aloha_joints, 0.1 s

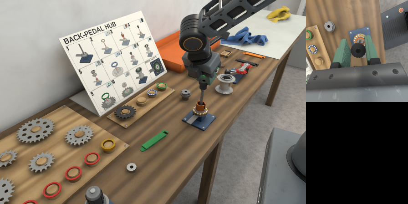R joints 6 12 120 -35 59 -59, 407 -125 175, -13 -48 -87, -97 26 0, 31. Torso joints 512. Camera 256 519 548, 38 -71 -59, -89 -46 -2
[0.096, 0.201, 2.096, -0.603, 1.030, -1.038, 0.33, 0.512]

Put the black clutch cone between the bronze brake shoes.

[0.095, 0.205, 2.099, -0.605, 1.024, -1.034, 0.29, 0.512]
